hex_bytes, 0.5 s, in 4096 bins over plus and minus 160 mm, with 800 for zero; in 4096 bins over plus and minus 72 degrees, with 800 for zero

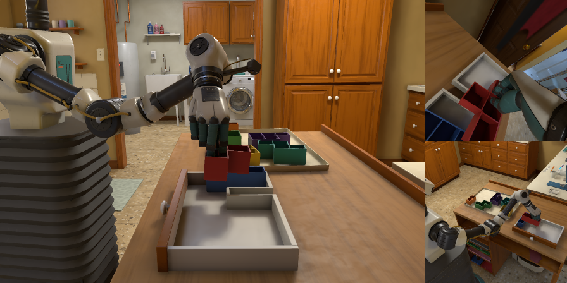R 9 194 643, 0 100 0, 7 0 -100, 0, tips 14 40 123, 21 51 125, 2 50 124, -10 40 62, -21 38 54. Base. Camera 314, 0 25 97, 100 1 0

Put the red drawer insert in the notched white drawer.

8057FE802800800800FFF80080080080080080080080080080080080080080080077C7D8728
